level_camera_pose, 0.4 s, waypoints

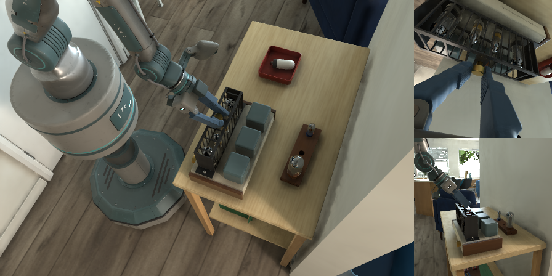R -54 858 504, 63 75 -20, 30 0 95, 23. Camera 1038, -10 89 45, 99 11 0
R487715376563575480530500595023

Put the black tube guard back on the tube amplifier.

R487716376563575481529500596000
